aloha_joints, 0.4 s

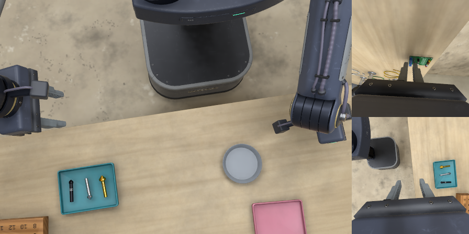R joints 7 18 -25 76 8 88 59, 433 -399 142, 0 34 -94, 100 -2 0, 49. L joints -41 51 -37 83 -26 69 115, 524 196 32, 0 56 -83, -100 1 0, 13. Torso joints 422. Camera 592 -191 777, -17 3 -99, 15 99 1
[-0.715, 0.890, -0.644, 1.443, -0.462, 1.197, 2.008, 0.11, 0.124, 0.315, -0.443, 1.320, 0.133, 1.528, 1.036, 0.45, 0.422]

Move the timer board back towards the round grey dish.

[-0.708, 0.908, -0.642, 1.451, -0.459, 1.174, 2.021, 0.11, 0.124, 0.315, -0.443, 1.320, 0.133, 1.528, 1.036, 0.45, 0.422]
